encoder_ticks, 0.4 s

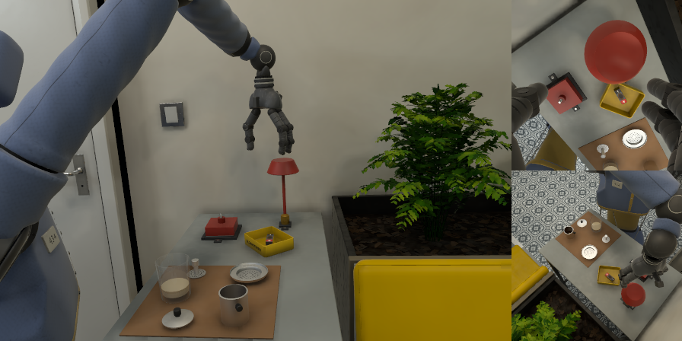R joints 142 -3 -125 81 -62 56 -125, 755 164 1093, 0 1 -100, 46 -89 -1, 115, tips 0 -69 177, 15 69 178, -15 68 178. Torso joints 460. Base. Camera 297 -928 1279, 35 91 -22, 93 -37 -6
3658,2011,630,2966,1348,2690,622,115,0,-69,177,15,69,178,-15,68,178,460,0,0,2048

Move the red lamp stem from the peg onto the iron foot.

3651,1982,554,2918,1412,2719,437,115,0,-70,177,15,69,178,-15,68,178,460,0,0,2048
